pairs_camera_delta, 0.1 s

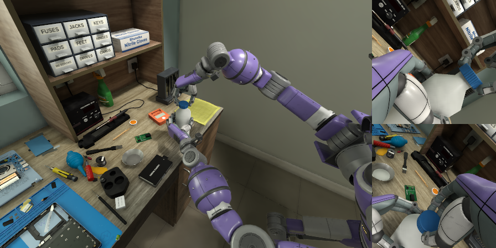R -9 -88 712, -6 76 65, -99 -13 6, 32, tips 15 23 124, 24 71 125, 6 68 125, -10 43 56. L -14 -28 757, 28 -61 74, 96 22 -18, 60, tips 15 -10 124, 21 -85 125, 4 -86 125, -12 -85 122. Camera 1337, 6 -76 -65

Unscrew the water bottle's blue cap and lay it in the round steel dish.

R: position x=+0 y=+0 z=+0 rotation rx=+0.0 ry=+0.1 rz=+0.0 grip=+1 thumb thumb_x=+0 thumb_y=-1 thumb_z=+0 index index_x=+0 index_y=+1 index_z=+0 middle middle_x=+0 middle_y=+1 middle_z=+0 ring ring_x=+0 ring_y=+0 ring_z=+0 | L: position x=+0 y=+1 z=+0 rotation rx=-0.1 ry=-0.1 rz=+0.0 grip=-15 thumb thumb_x=-1 thumb_y=-19 thumb_z=-2 index index_x=+0 index_y=+10 index_z=-1 middle middle_x=+0 middle_y=+4 middle_z=-1 ring ring_x=+0 ring_y=+4 ring_z=+0
